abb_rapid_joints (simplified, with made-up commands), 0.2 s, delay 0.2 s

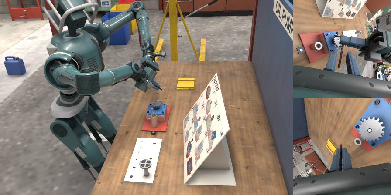R joints 110 48 -115 126 -115 37 134, 450 -63 1013, 45 53 -71, -47 -54 -70, 4. L joints 117 37 -130 121 -23 2 -4, 417 -17 1028, 21 -84 -51, -46 -54 71, 24. Torso joints 398. Base. Camera 679 -1374 1743, -18 84 -51, 98 17 -8
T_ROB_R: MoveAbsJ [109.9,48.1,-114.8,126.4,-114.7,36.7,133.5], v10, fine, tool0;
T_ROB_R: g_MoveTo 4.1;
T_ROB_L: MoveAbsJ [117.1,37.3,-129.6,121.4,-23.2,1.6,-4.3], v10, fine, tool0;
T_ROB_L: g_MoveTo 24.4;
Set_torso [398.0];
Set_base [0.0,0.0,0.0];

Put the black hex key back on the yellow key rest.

T_ROB_R: MoveAbsJ [113.0,48.8,-117.1,124.1,-101.9,36.5,119.5], v80, fine, tool0;
T_ROB_R: g_MoveTo 0.0;
T_ROB_L: MoveAbsJ [127.3,50.5,-134.2,126.9,-24.1,11.7,-4.8], v300, fine, tool0;
Set_base [0.2,0.1,0.0];
